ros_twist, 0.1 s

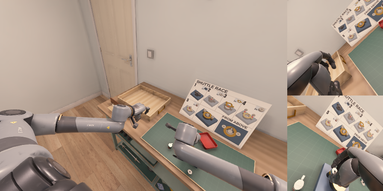R 542 9 877, -1 0 -100, 92 -39 -1, 15, tips 17 31 124, 25 63 125, 6 62 125, -13 40 67. L 558 304 926, 34 6 -94, -92 21 -32, 20, tips 17 -21 108, 26 -72 109, 6 -44 75, -13 -40 66. Camera 127 44 1440, 71 41 -57, 50 -87 0

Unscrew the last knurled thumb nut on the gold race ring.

right_twist: {linear: {x: -0.004, y: 0.000, z: 0.001}, angular: {x: 0.01, y: -0.01, z: 0.78}}
right_gripper: {position: 0.000}
right_thumb: {thumb_x: 0.010, thumb_y: 0.091, thumb_z: -0.039}
right_index: {index_x: 0.000, index_y: -0.046, index_z: -0.020}
right_middle: {middle_x: 0.000, middle_y: -0.049, middle_z: -0.019}
right_ring: {ring_x: 0.000, ring_y: 0.000, ring_z: -0.010}
left_twist: {linear: {x: 0.000, y: 0.000, z: 0.000}, angular: {x: 0.00, y: 0.00, z: 0.00}}
left_gripper: {position: 0.021}
left_thumb: {thumb_x: 0.000, thumb_y: 0.000, thumb_z: 0.000}
left_index: {index_x: 0.000, index_y: 0.000, index_z: 0.000}
left_middle: {middle_x: 0.000, middle_y: 0.000, middle_z: 0.000}
left_ring: {ring_x: 0.000, ring_y: 0.000, ring_z: 0.000}
